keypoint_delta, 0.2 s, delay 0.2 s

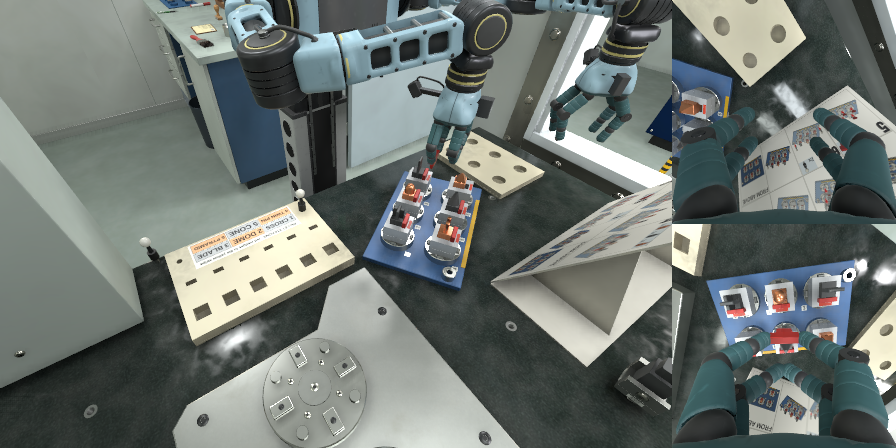R 201 362 537, -1 100 0, 51 0 86, 25, tips 18 -20 130, 19 22 131, -19 5 126, -19 -6 126. L 478 348 596, 1 100 0, 99 -1 -11, 60, tips 19 38 131, 19 -38 131, -19 -38 131, -19 38 131. Base. Camera 548, -2 71 70, 100 2 0

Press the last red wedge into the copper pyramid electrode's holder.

R603533543513500510493500487t500522491i500467483m500484491r500516491 L501501501495500501504499500t500500500i500500500m500499500r500500500 B500500500
